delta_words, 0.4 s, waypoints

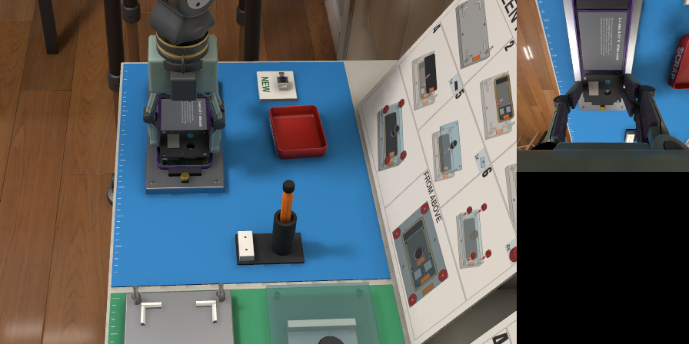R -61 807 835, 0 100 0, 100 0 7, 66. Camera 851, 3 72 69, 100 -5 0

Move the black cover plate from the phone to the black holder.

R up 9 tipaway 0 close 5
